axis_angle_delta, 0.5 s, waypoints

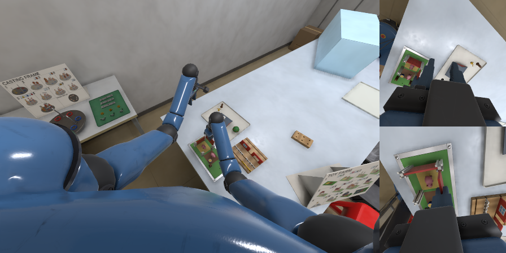R 507 -33 120, -1 0 -100, 73 -68 -1, 3. L 653 130 294, 12 -2 -99, 94 -33 12, 36. Base. Camera 98 16 893, 51 12 -85, 23 -97 0

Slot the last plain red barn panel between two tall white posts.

right position: 0.0 0.0 -5.1; rotation: 0.58 -0.61 0.53 0.1; gripper: 0.0
left position: 0.0 0.0 0.0
base: 0.0 0.0 0.0
